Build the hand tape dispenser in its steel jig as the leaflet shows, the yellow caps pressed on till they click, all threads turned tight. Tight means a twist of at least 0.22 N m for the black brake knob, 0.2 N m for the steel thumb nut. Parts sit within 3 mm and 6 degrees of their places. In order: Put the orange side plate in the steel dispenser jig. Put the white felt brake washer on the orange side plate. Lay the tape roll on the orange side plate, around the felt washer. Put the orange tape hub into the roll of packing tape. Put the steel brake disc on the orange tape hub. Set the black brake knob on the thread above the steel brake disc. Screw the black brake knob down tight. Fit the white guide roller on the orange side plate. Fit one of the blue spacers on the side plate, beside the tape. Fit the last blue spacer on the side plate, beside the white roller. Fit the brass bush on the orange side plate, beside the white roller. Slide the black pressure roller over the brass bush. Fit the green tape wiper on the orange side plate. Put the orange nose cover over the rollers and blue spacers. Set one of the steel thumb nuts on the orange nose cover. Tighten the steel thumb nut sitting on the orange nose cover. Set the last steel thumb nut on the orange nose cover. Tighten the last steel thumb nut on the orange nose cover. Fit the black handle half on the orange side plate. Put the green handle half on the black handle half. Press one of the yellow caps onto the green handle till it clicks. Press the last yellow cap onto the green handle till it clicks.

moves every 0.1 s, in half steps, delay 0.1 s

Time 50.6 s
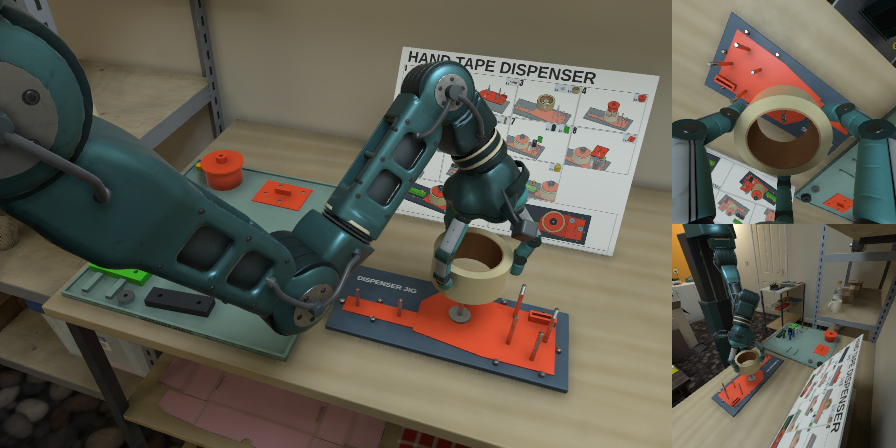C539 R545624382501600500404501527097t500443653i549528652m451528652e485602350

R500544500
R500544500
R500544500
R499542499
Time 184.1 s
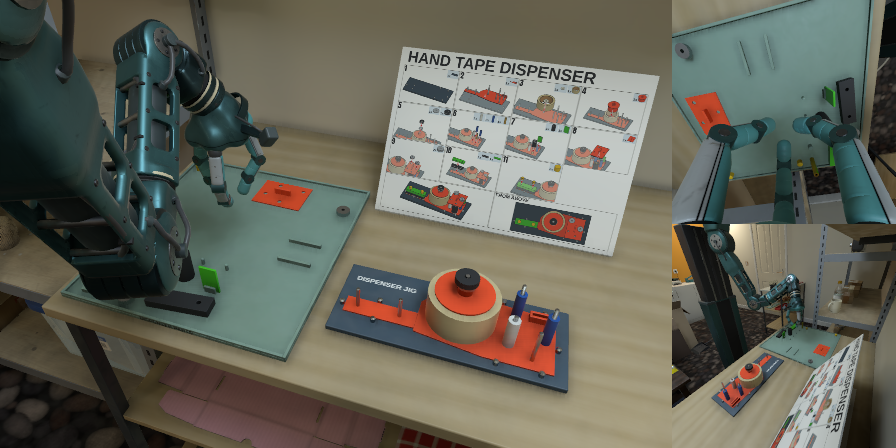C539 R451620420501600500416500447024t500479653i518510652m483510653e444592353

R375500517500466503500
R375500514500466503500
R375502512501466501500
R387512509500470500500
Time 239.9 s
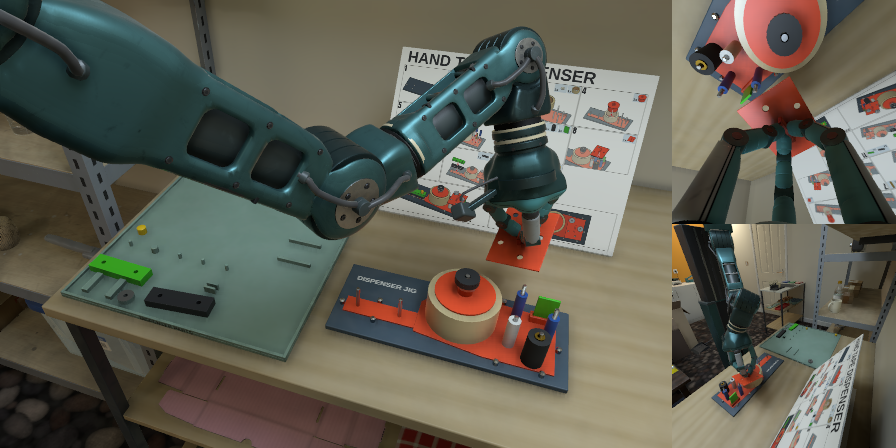C539 R565618388524595517500482598001t500493651i511506652m494503651e498574356

R514506417470472535500
R506520431483478522500
R498530455493486510500
R498532480497494503500
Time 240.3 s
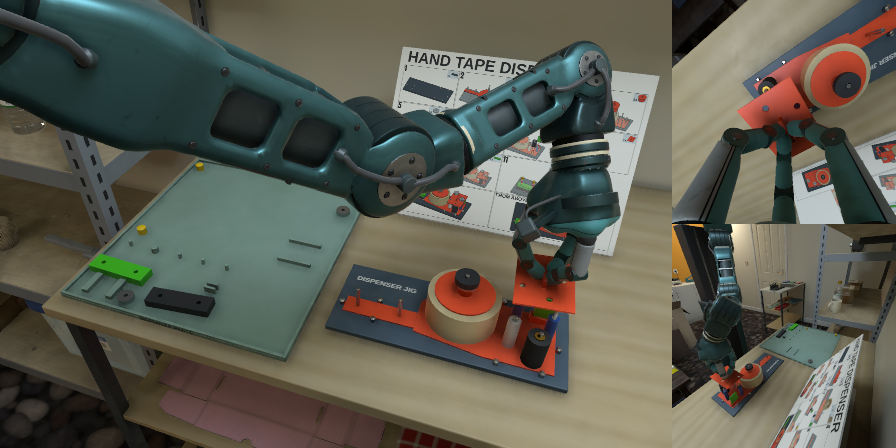C539 R568621371501600501483499599001t500493651i511506652m494503651e508565355

R499528496
R501518501
R501510501
hold
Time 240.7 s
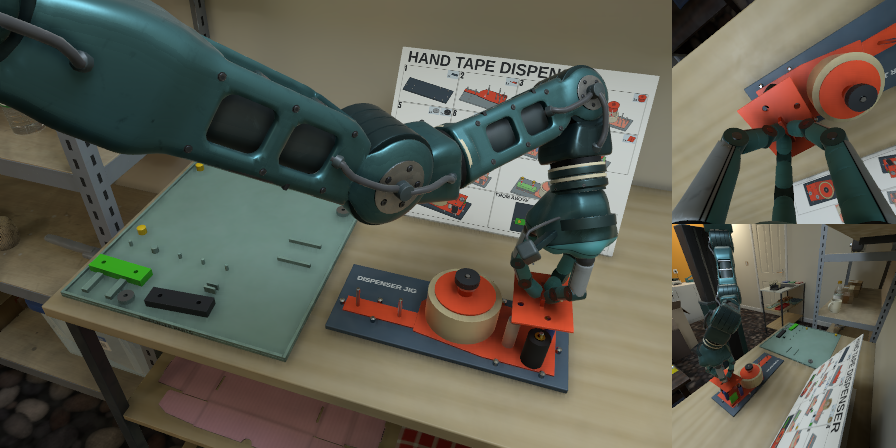C539 R568626370500600500482500598001t500493651i511506652m494503651e507566353

hold
hold
R499500501
hold
R499500501
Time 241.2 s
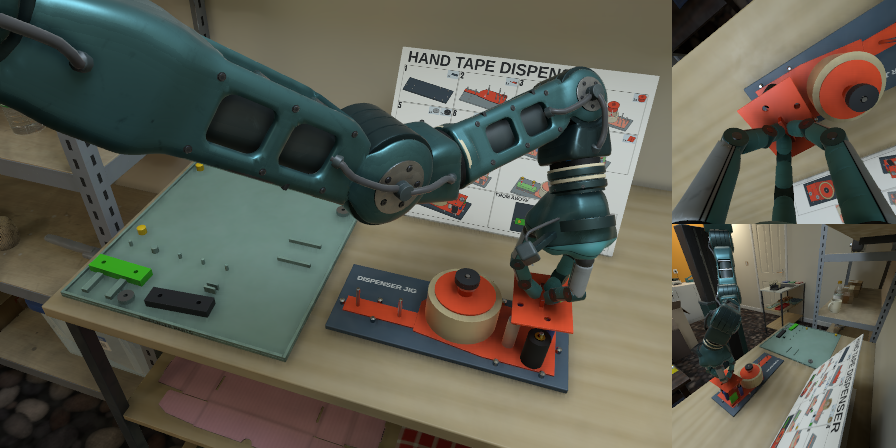C539 R567626370500600500482500598001t500493651i511506652m494503651e507566353

hold
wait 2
R500502500501500501500
R503506500504504507500
R506508500505506509500
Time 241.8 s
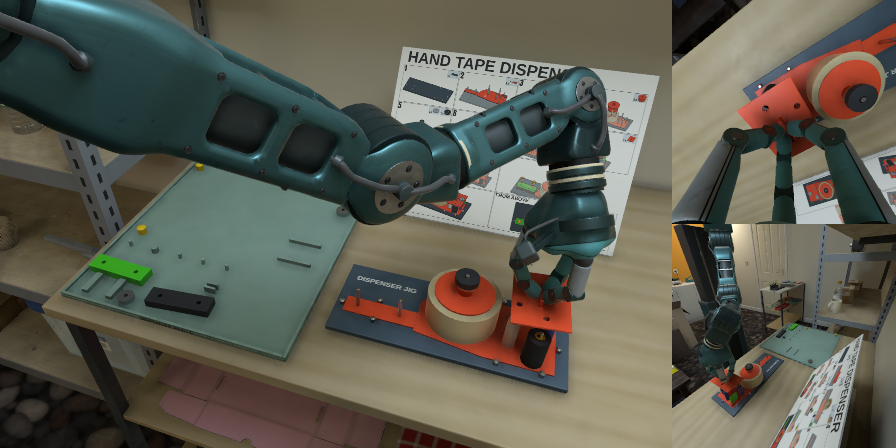C539 R567626370500600500482499598001t500493651i511506652m494503651e507566353

R506508500
R501510499501502501500
R500510500501502501500
R500510500
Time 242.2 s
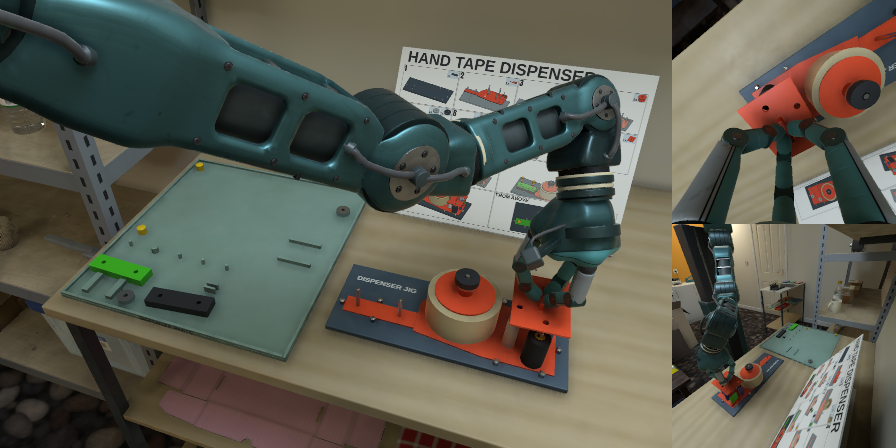C539 R568628370496600503485496599001t500493651i511506652m494503651e510563353

R500512500
R500512500
R500512500
R500510500
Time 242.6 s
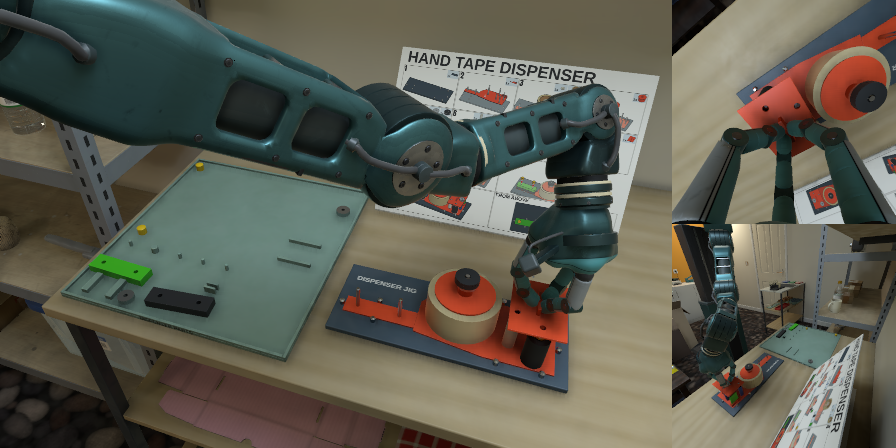C539 R568631370495600504485496599001t500493651i511506652m494503651e511562353

R499510499
R500510500
R500512500
hold
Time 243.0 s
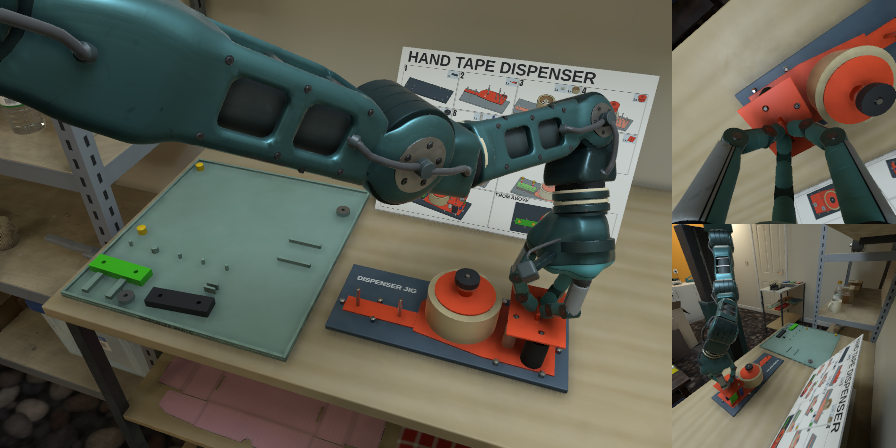C539 R568633370495600503485496599001t500493651i511506652m494503651e512561354

hold
hold
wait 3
R501500499
hold
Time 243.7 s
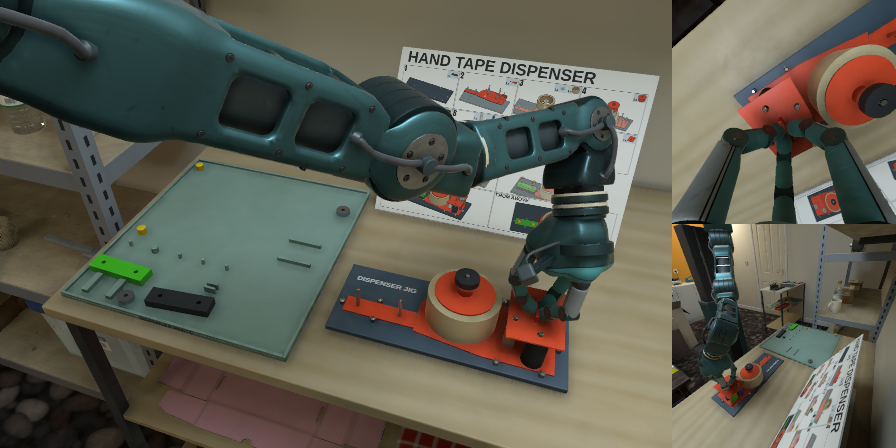C539 R568634370495600504485496599001t500493651i511506652m494503651e512560354

hold
hold
Rt500510494i482489488m515491489
Rt500502498i491495494m505497495
Rt500492501i502501499m493504500
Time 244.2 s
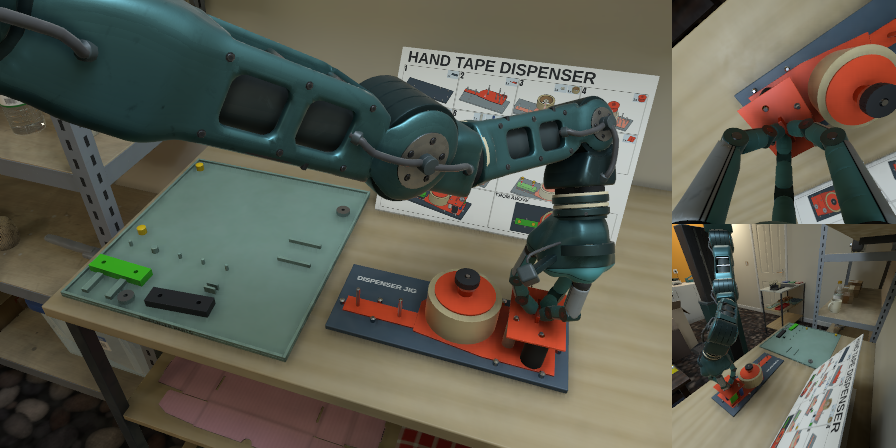C539 R568634370495600504485496599001t500492651i511506652m494503651e512560354

Rt500489502i506503500m489506501
Rt500488502i506503500m488507502
Rt500491502
Rm497502501
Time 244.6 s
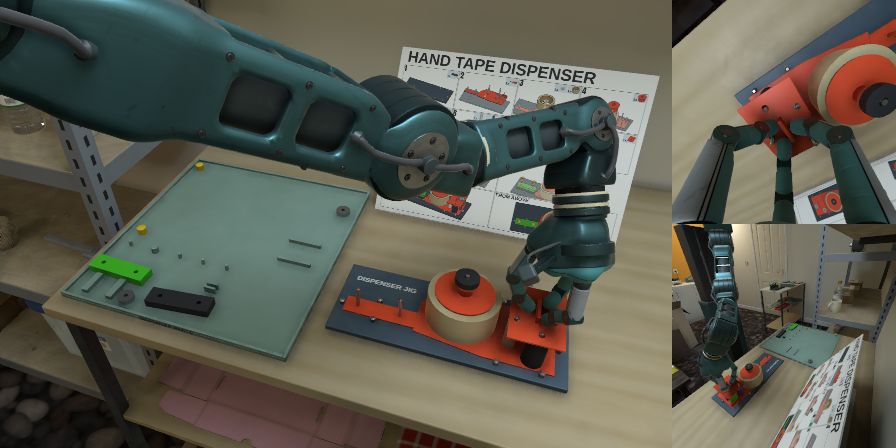C539 R568634370495600504485496599019t500482652i516509652m484509652e512560354

Rt500496501i500500501
Rt500499500i499500500
Rt500505498i494497497m505497497
R500502500t500510497i489494495m510494495
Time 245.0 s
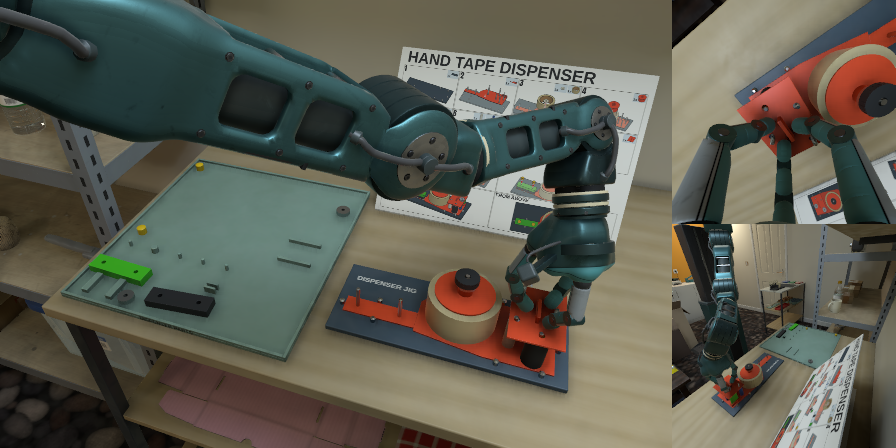C539 R568634370495600503485496599023t500479652i517510652m483510652e512560354

Rt500511496i488493494m512493494
Rt500506498i493496497m507496497
Rt500493503i507504503m492504504
Rt500491504i508505504m490506505
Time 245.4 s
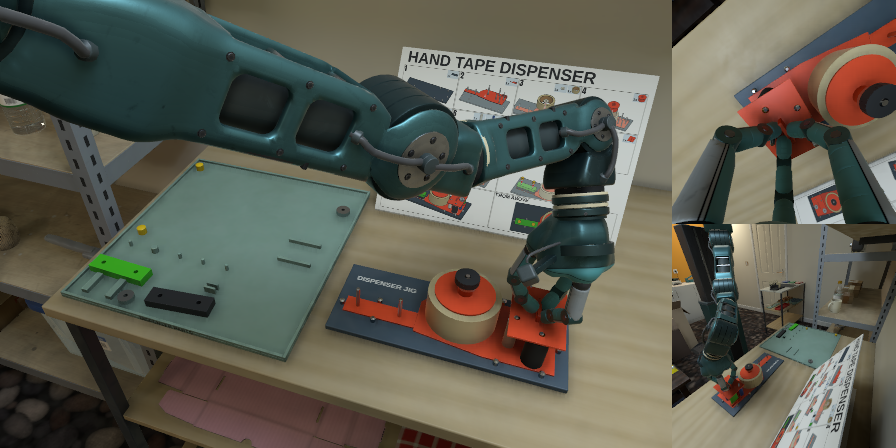C539 R568634370495600503485496599007t500488650i511506650m491505648e512560354

Rt500490504i509505504m489506505
Rt500495502i503502502m496502502
Rt500496501i500500499
R499492501t500492500i503502499m495503500
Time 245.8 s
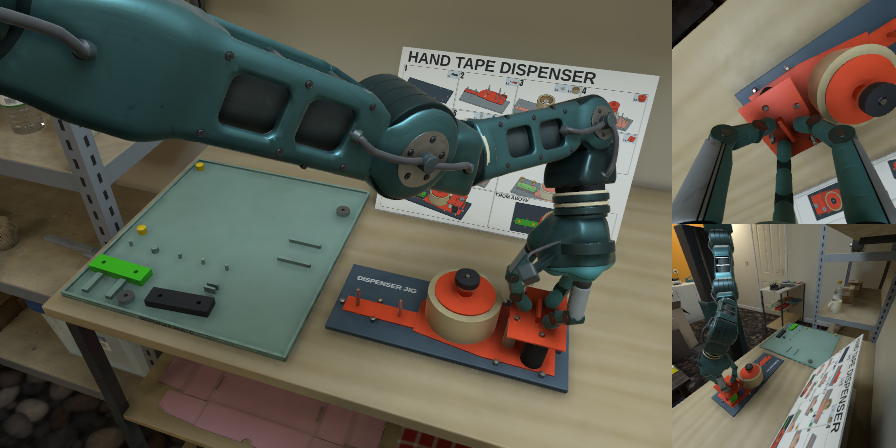C539 R568634370496600504485496599025t500480653i519511654m482510653e512560354

R497478503t500491500i503502499m494504500
R488462511500490500500t500496500m496502500
R474452525500480500500t500501500
R454462547501462499500t500503499
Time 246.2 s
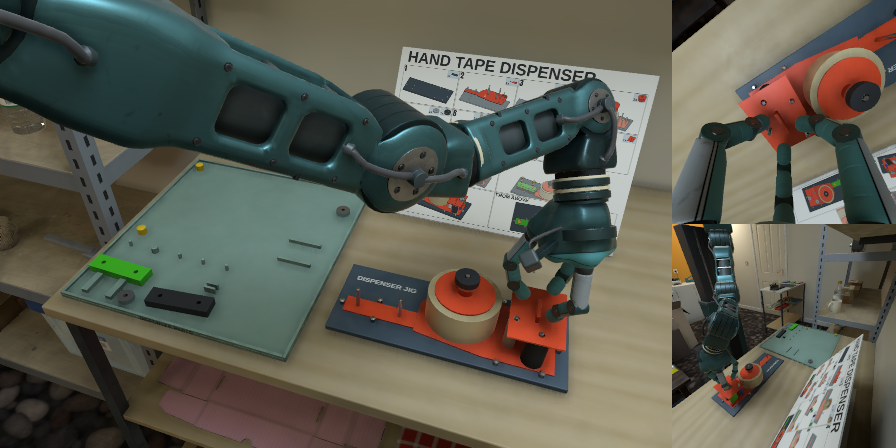C539 R567628371495600503481496598035t500472653i521512652m478513653e510563354

R438482571501444499500m501499499
R428498583500432497500
R425500586501428496500
R425500586503428497500
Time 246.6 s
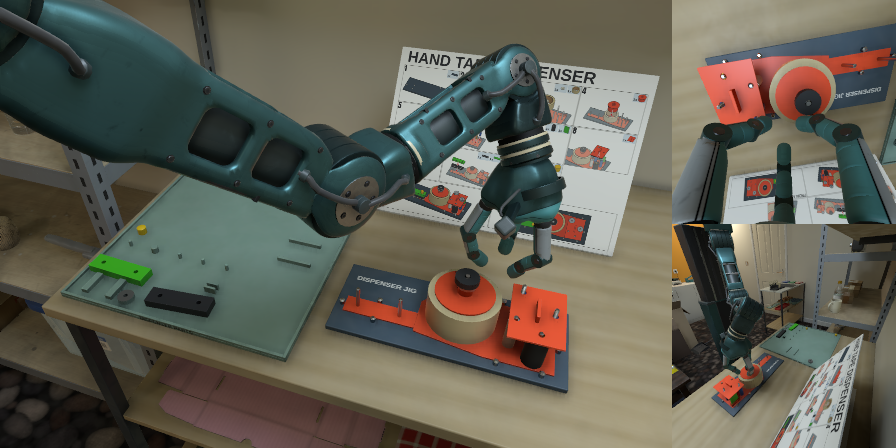C539 R554624386496600502442496582033t500475652i522512652m479512652e497574357

R425500586503428497500
R426502585501428499500
R428502586501428499500
R426500588503430497500
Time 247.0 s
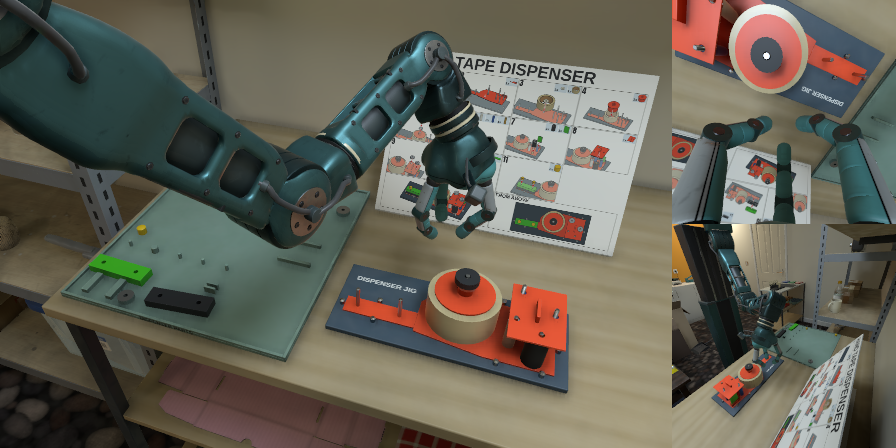C539 R538624405497600501409497540033t500475652i522512652m479512652e484580360

R426500588501430496500
R425500589500428497500
R423500590501428499500
R420500593501428499500
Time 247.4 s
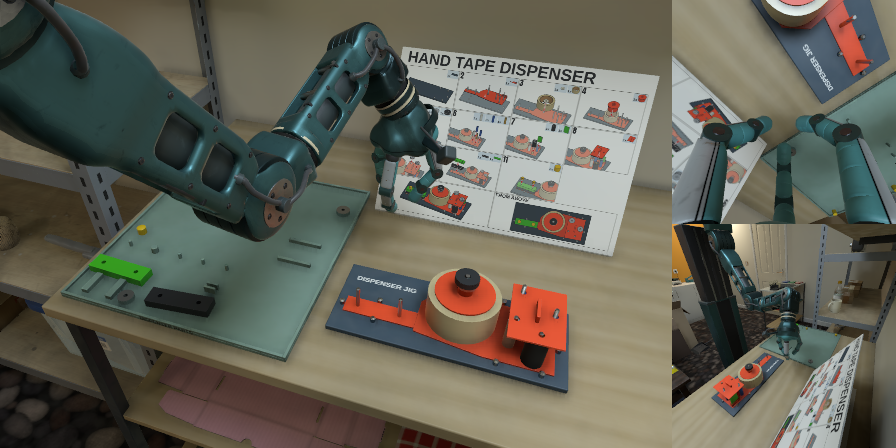C539 R522624424499600500401499488033t500475652i522512652m479512652e475582364

R419504592501430499500
R429524579501442499500
R445552561500456500500
R465568539501472501500
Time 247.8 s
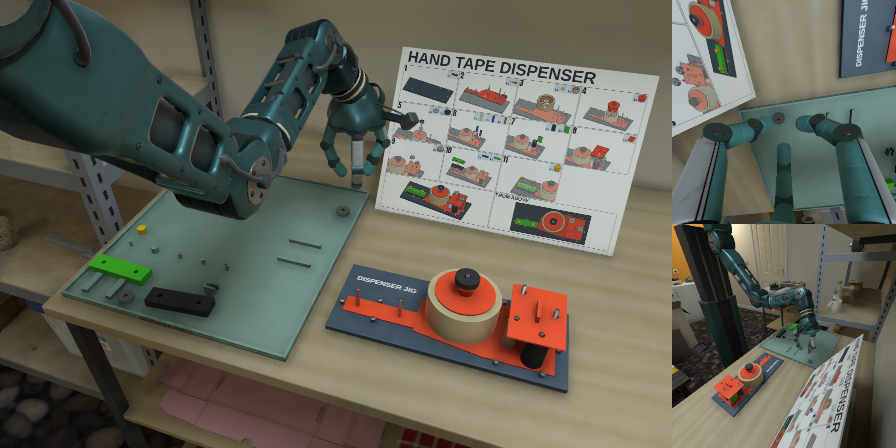C539 R506628442501600499417500445033t500475652i522512652m479512652e469580370

R483568522501486501500
R497556508503494500500
R500540503
R500526497
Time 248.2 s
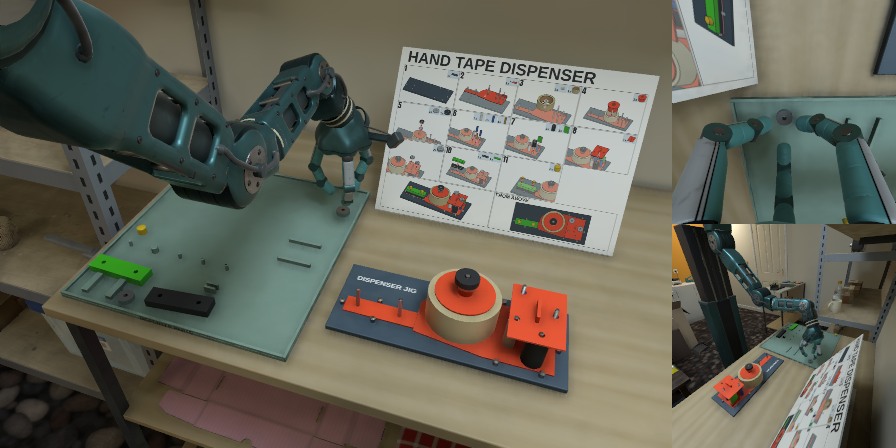C539 R502642446500600500423500436033t500475652i522512652m479512652e467578373

R500514500
hold
R500502500
R501502499
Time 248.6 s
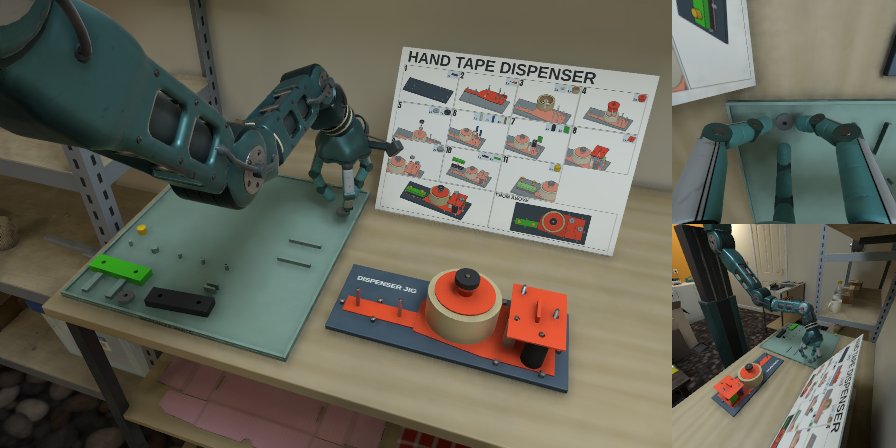C539 R502643446500600500423500436033t500475652i522512652m479512652e467578373

hold
hold
hold
R499514499
R499526499
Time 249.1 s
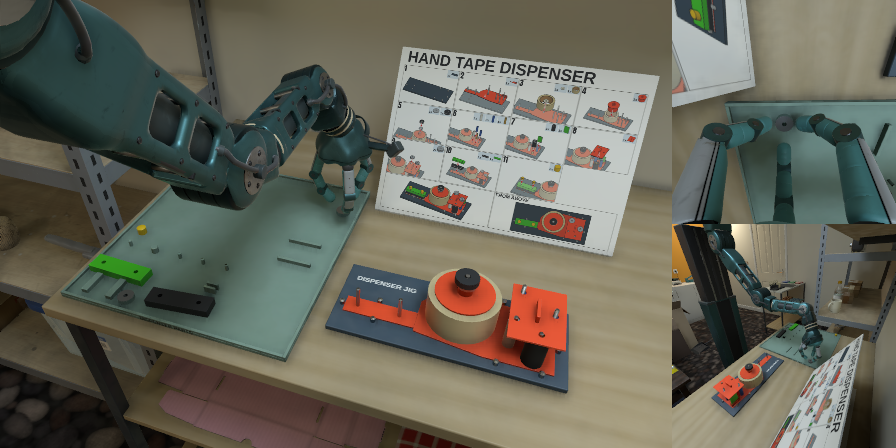C539 R502644446500600500423500436033t500475652i522512652m479512652e467578373

R499528499
R500522500
R500512500
R500504500
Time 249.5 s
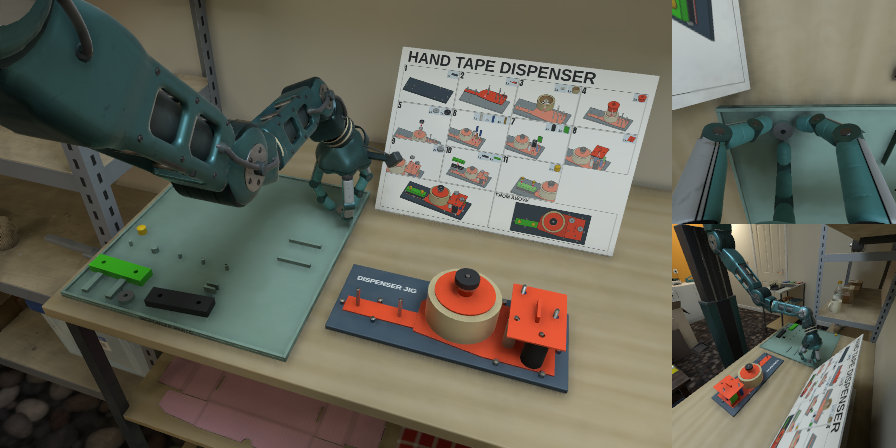C539 R502649446500600500423500436033t500475652i522512652m479512652e468578373

hold
hold
Rt500504500i496497500m503498500
hold
Rt500504500
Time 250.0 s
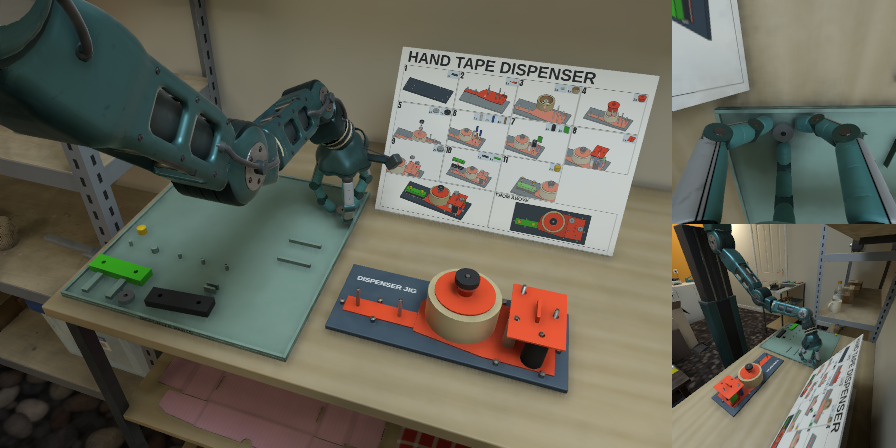C539 R502650446500600500423500436030t500477652i520512653m480512652e468577373

Rt500504500i495497500m503498500
Rt500504500m503498500
Rt500504500i495497500m503498500
Rt500501500i498499499m501500500
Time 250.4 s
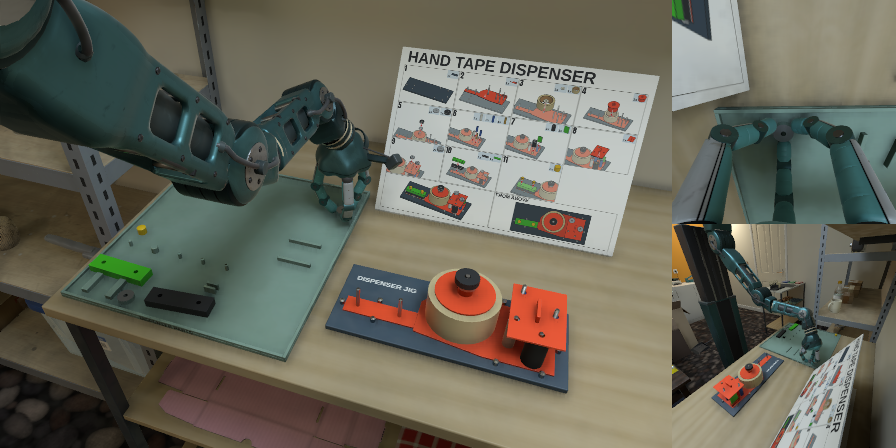C539 R502650446500600500423500436021t500481653i516509653m483510652e468577373

Rt500505498i492496496m507496497
Rt500510495i486492492m513493493
Rt500513493i484491490m516491491
R500492500
R500480500i485491491
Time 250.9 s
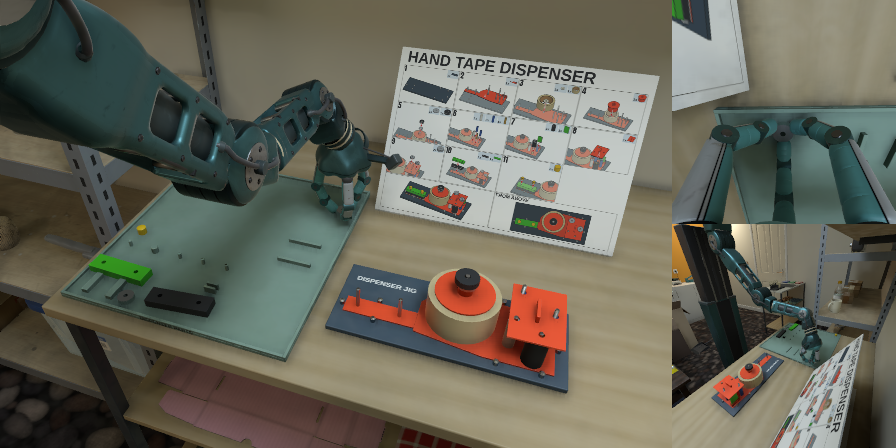C539 R502650446500600500423500436018t500482652i514508652m484509652e468577373

R500464500
R499448499
R499436499499498501500
R500428500499496501500
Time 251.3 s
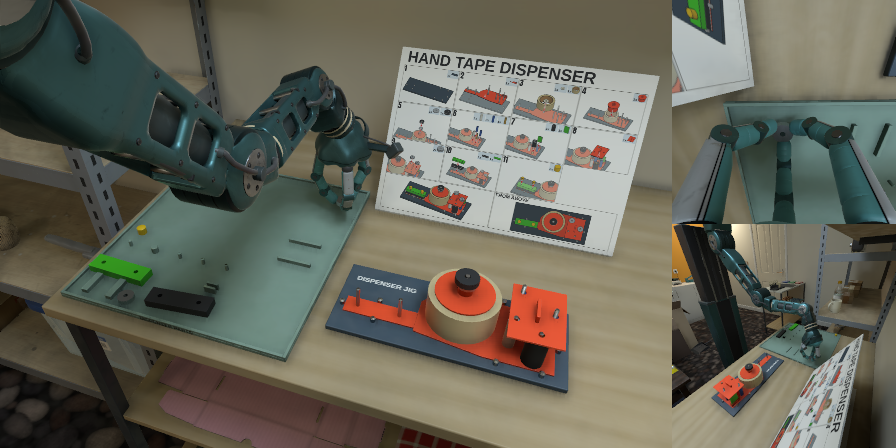C539 R502642446500600500423501436018t500482652i514508652m484509651e467579372

R501428499500496500500
R500436500500496500500
R500450500
R500462500
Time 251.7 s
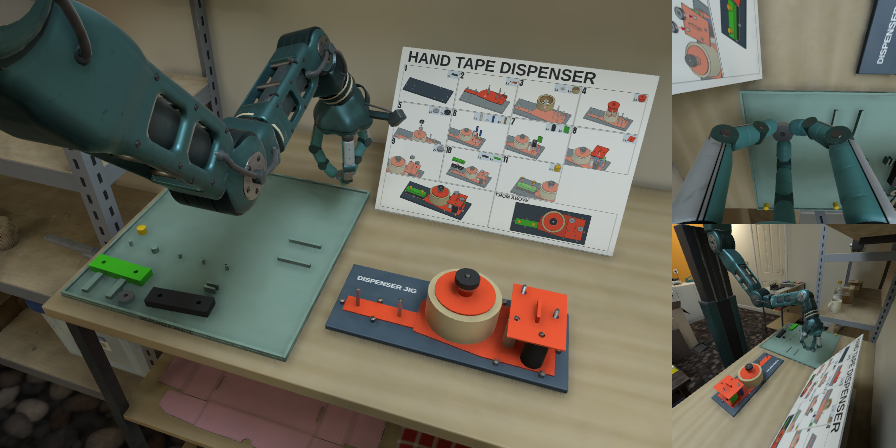C539 R502628445500600501425501434018t500482652i514508652m484509651e467579372

R500476500
hold
Ri486491492m514491492
hold
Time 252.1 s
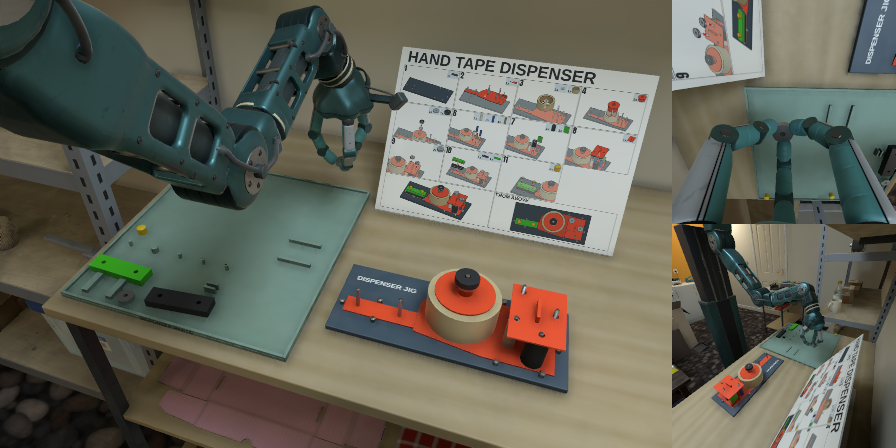C539 R502622445500600500425500434018t500482652i514508652m484509651e468578373

Ri486491492m513491492
Ri486491492m513491492 B500500497
Ri486491492m513491492 B500500490
Ri486491492m513491493 B500500479
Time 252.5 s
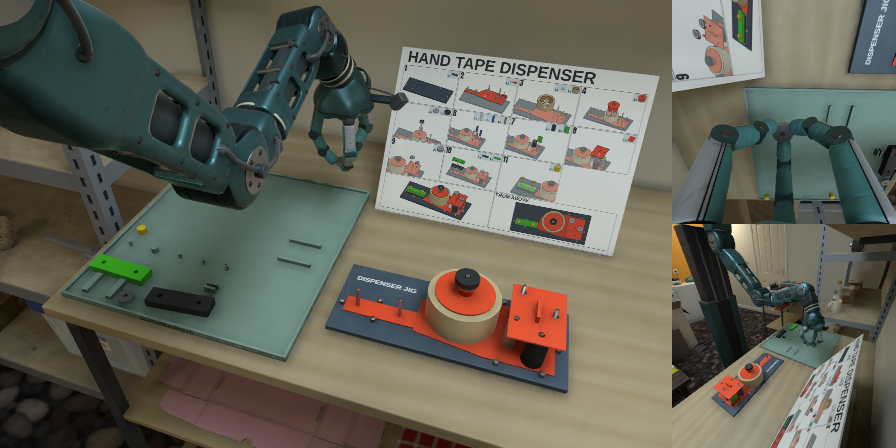C539 R503622445500600500425500434018t500482652i514508652m485509651e468578373

R501500499i486491492m513491493 B500500467
R504500499i486491492m513491493 B500500456
Ri487491492m513491492 B500500447
Ri487491492m513490492 B500500439
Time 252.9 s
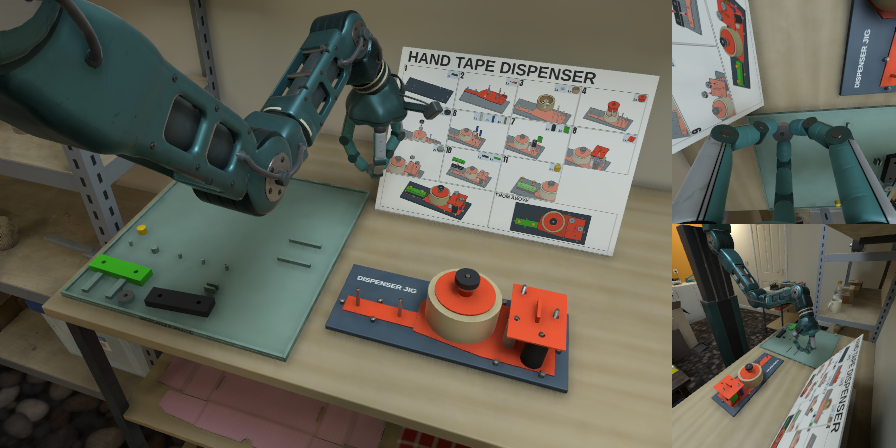C539 R521622436500600500417500444018t500482652i514508652m484509651e477578369

R501498498i487491492m513490492 B500500432
R501498498500502500500i487491492m513490493 B500500426
R501500498i487491492m513490493 B500500422
Ri487491492m513490493 B500500420
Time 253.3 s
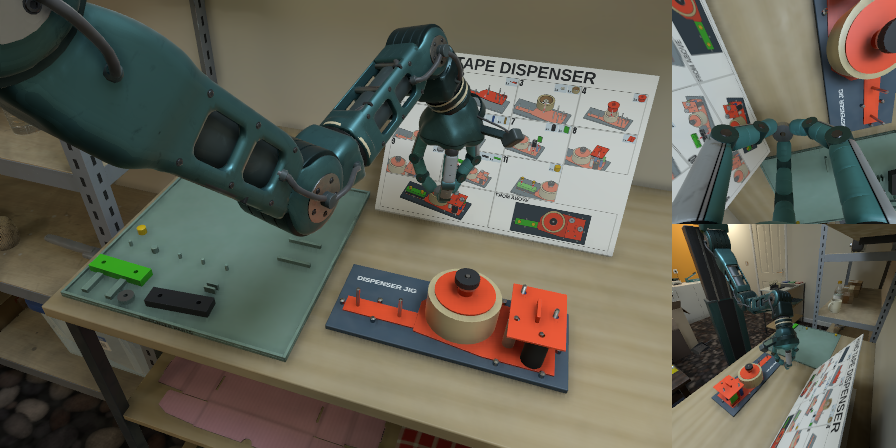C539 R545622419500600500408500461018t500482652i514508652m484509651e488578362

Ri487491492m513490492 B500500419
Ri487490492m513490492 B500500419
Ri487490492m513490492 B500500422
Ri487490492m513490492 B500500427
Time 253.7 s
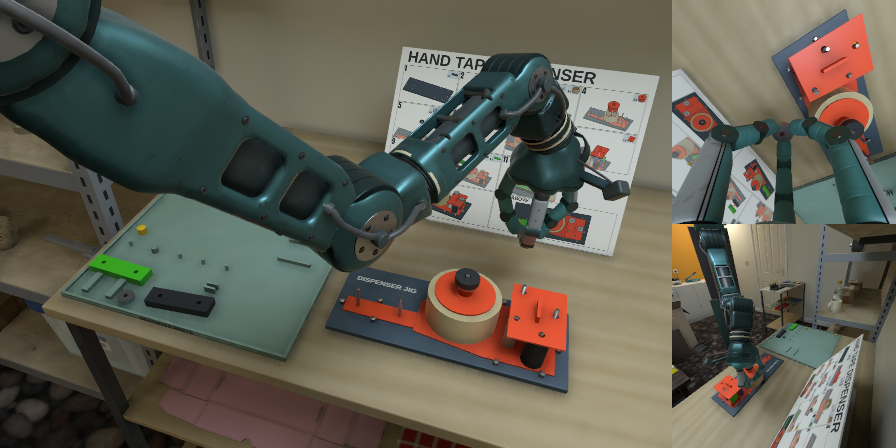C539 R570622391500600500401500484018t500482652i514508652m485509651e501578350

Ri487490492m513490492 B500500433
Ri487490492m513490492 B500500441
Ri487490492m512490492 B500500449
Ri487490492m512490492 B501500459
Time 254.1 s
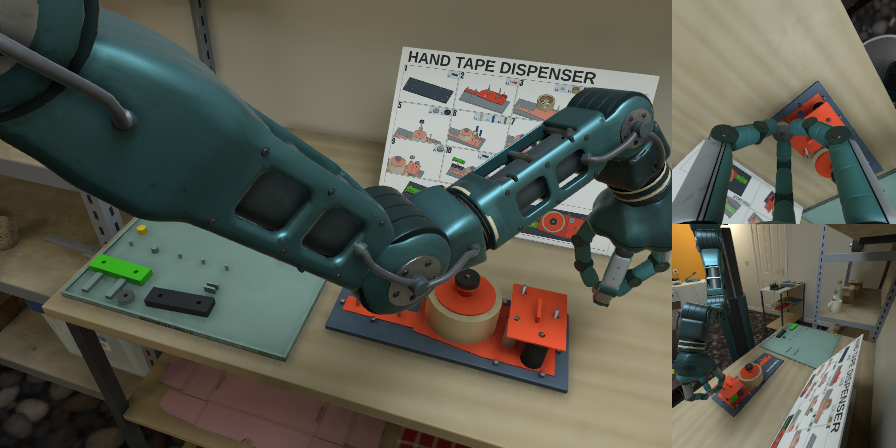C539 R585622365500600500400500503018t500482652i514508652m485509651e510578337

R498498502t500513494i487490493m512490493 B501500468
Ri487490492m512490493 B500500480
R500500504i487490492m512490493 B500500491
R498500504500498500500i487490492m512490493
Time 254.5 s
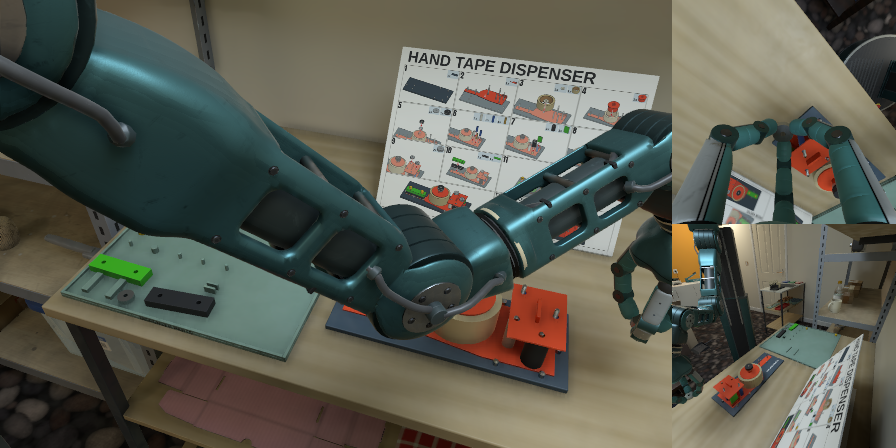C539 R590622353500600500401500511018t500482652i514508652m485509651e513578330

Ri487490492m512490493
Ri487490492m512489493
Ri487490492m512489493
Ri487490492m512489493
Ri487490492m512489493
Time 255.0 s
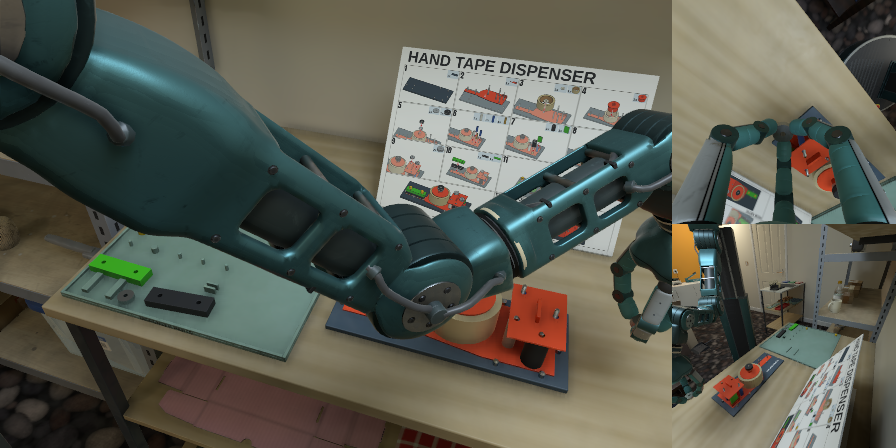C539 R590622354500600500401500510018t500482652i514508652m484509651e513578330

Ri487490492m512489493
Ri487489492m512489493
Ri487489492m512489493
Ri487489492m512489493
Ri487489492m512489493 E506500
Ri487489492m512489493 E526498
Ri487489492m512489493 E556495
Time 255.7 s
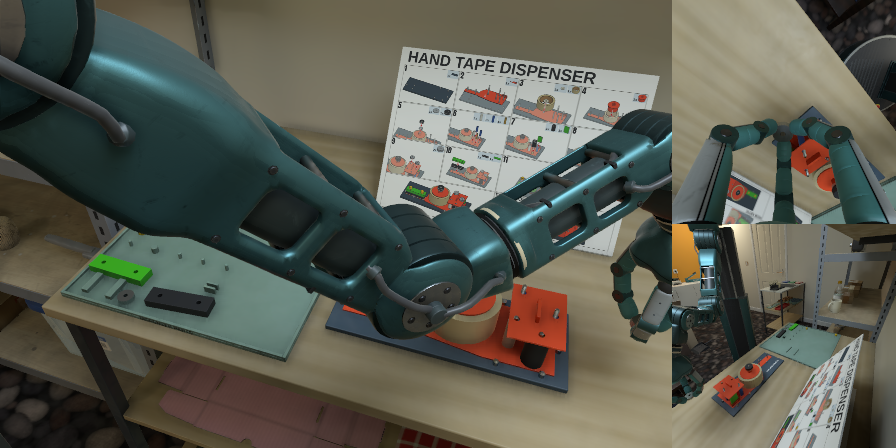C539 R590622354500600500401500510018t500482652i514508652m484509651e513578330

Ri487489492m512489493 E590492
Ri487489492m512489493 E620490
Ri487489492m512489493 E640489
Ri487489492m512489493 E647488
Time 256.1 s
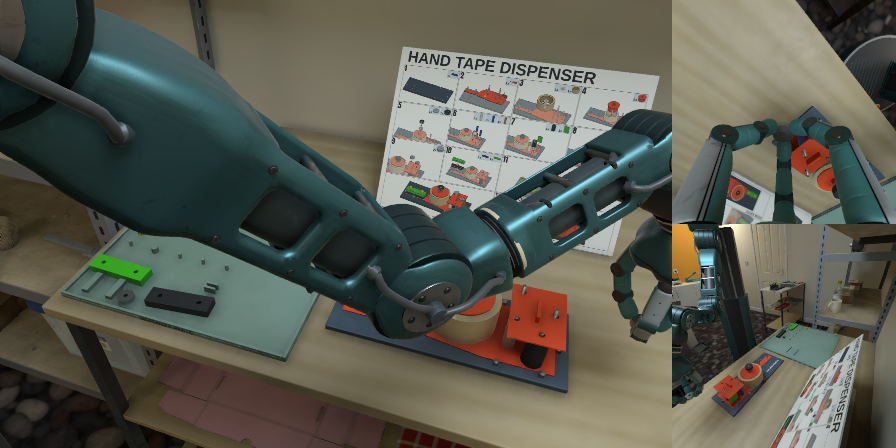C539 R590622354500600500401500510018t500482652i514508652m484509651e513578330

Ri488489492m512489492 E640488
Ri488489492m512489492 E622490
Ri488489492m512489492 E592492
Ri488489492m511489493 E556496
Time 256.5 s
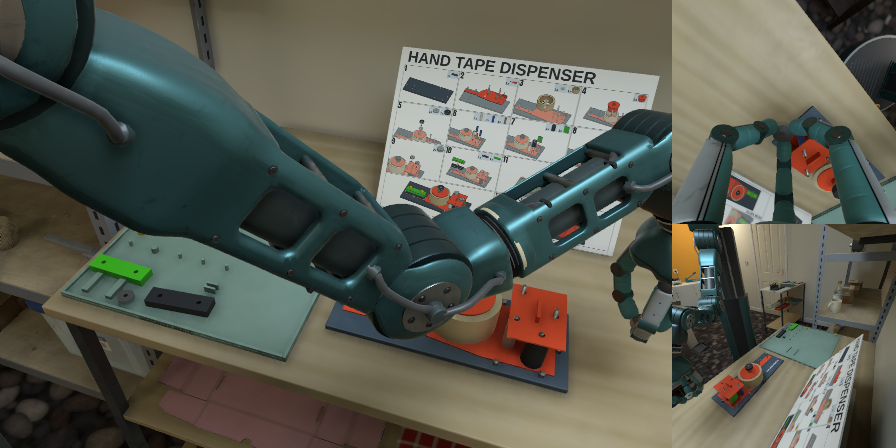C539 R590622354500600500401500510018t500482652i514508652m485509651e513578330

Ri488489492m511489493
Ri488489493m511489493
Ri488489493m511489493
Ri488489493m511489493
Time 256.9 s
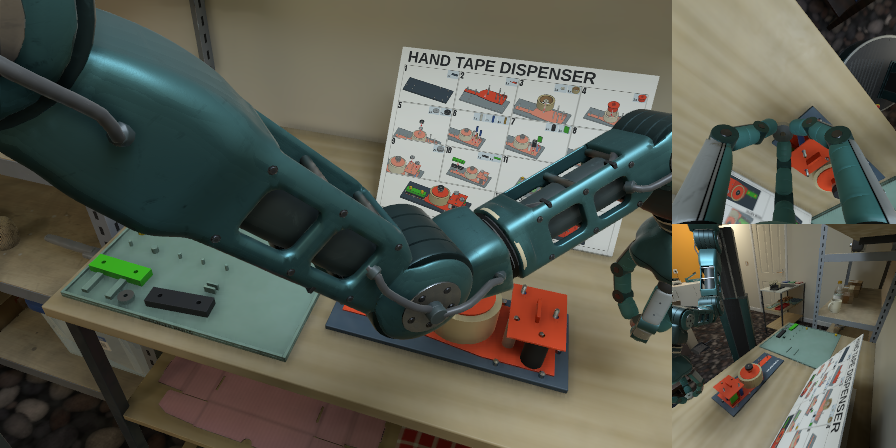C539 R590622354500600500401500510018t500482652i514508652m485509651e513578330

Ri488489492m511489493
Ri488489492m511489493
R498500501i488489492m511489493
R492500511500498500500i488489492m511489493
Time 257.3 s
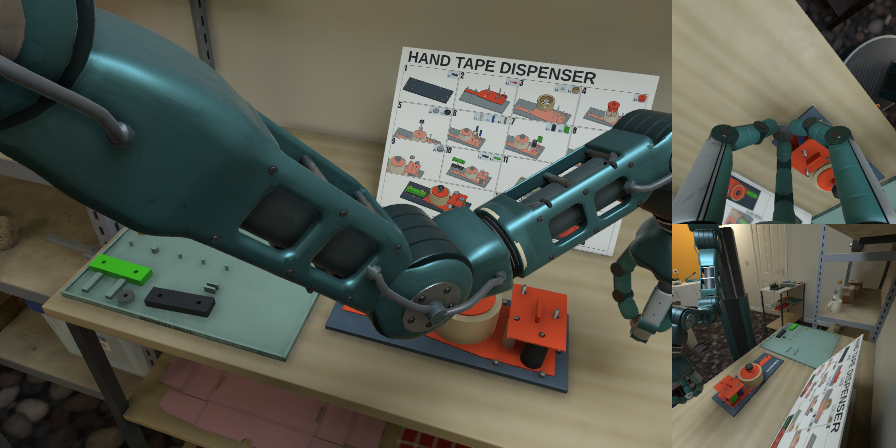C539 R590622354500600500401500510018t500482652i514508652m485509651e513578330

R482500523500494500500i488489492m511489493
R472498537500490500500i488489492m511489493
R462498549500486500500t500514493i488489492m511489493
R448500561500484500500i488489492m511489493
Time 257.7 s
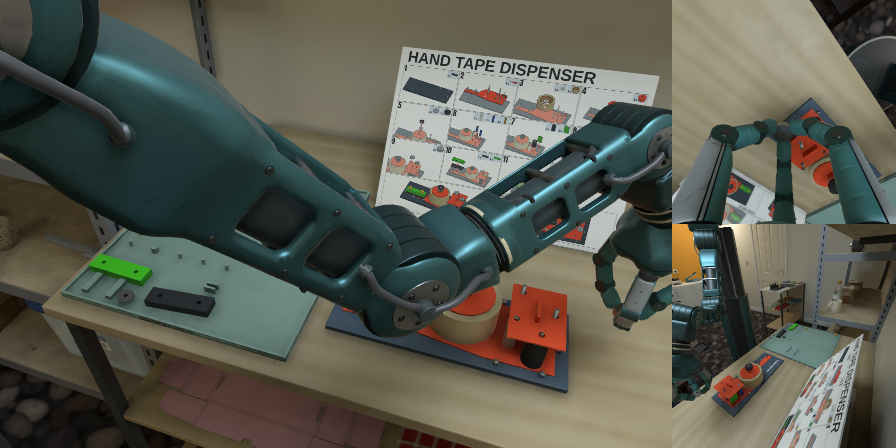C539 R586622360500600500400500505018t500482652i514508652m485509651e511579332

R437502566500480500500i488489492m511489493
R435500565500480500500t500513494i488489492m511489493
R436500560501482502500i488489492m511489493
R446504548501484502500i488489493m511489493
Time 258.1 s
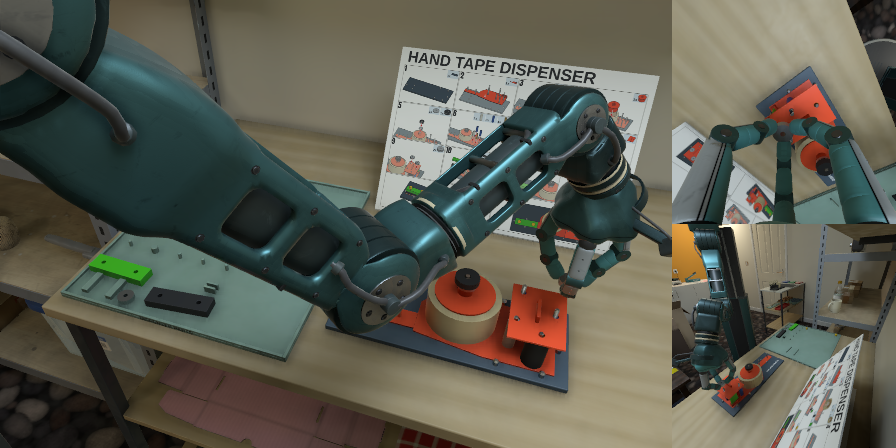C539 R573622373500600500400500491018t500482652i514508652m485509651e504583336

R458510535500488500500i488489492m511489493
R474518520500492500500i488489492m511489493
R488522508i488489492m511489493
R496518502i488489492m511489493
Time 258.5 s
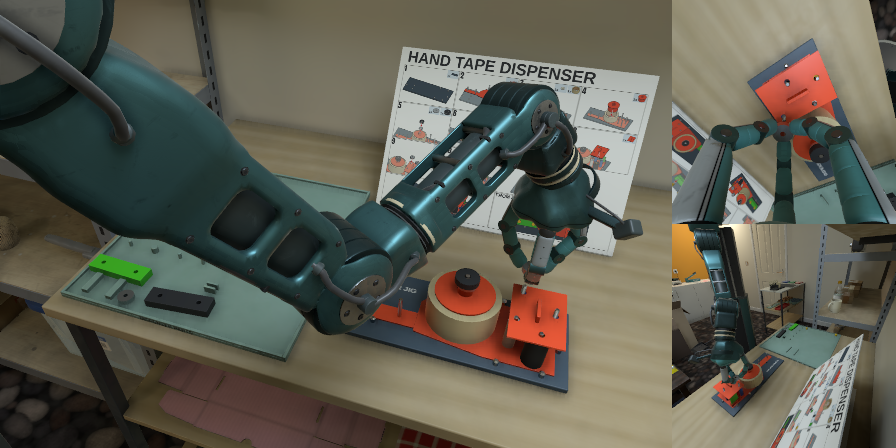C539 R565625380500600500401500483018t500482652i514508652m485509651e498585337

R500510500i488489492m511489493
Ri488489492m511489493
Ri489489492m511489493
R500500500i489489492m511489493
